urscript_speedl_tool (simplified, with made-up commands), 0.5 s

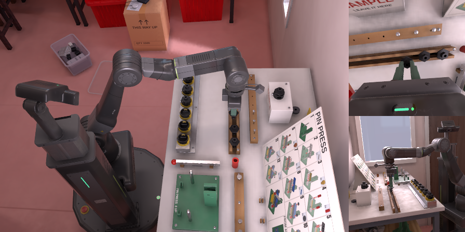R 114 1083 752, 0 100 0, -12 0 -99, 16. Base. Camera 1155, -9 82 56, 99 11 0

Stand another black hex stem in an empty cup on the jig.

speedl(in_tool([-0.130, 0.005, -0.054, 0.00, 0.00, 1.03]), a=5)
rq_move(255)
set_base([0.000, 0.000, 0.000])
